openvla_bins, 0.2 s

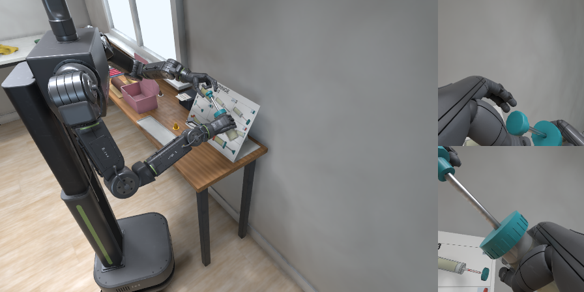R 42 -103 1087, 45 -5 89, 75 -53 -40, 0, tips 14 30 102, 18 47 103, 4 35 98, -10 41 100, -23 54 91. L -44 -227 1072, 47 87 -14, -88 47 2, 44, tips 13 -11 105, 20 -68 106, 5 -68 105, -8 -34 56, -18 -33 50. Base. Camera 1725, 0 -77 -64

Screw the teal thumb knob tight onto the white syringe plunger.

128 128 128 128 128 128 0 128 128 128 128 128 128 128 128 128 128 128 128 128 128 128 128 128 128 128 128 128 112 128 124 128 128 132 128 128 132 128 128 128 128 128 128 128 128 128 128
